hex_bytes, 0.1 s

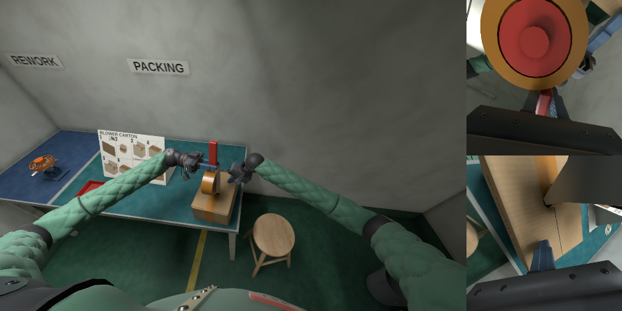R -17 730 518, -54 83 13, -81 -56 19, 0. L -77 559 474, 97 1 -24, 22 28 93, 22. Base. Head 5 46. Camera 877, 0 72 69, 100 0 0

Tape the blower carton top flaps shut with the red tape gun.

8007E2827800800800FFF7B290E80080C800777FFE800800800800800
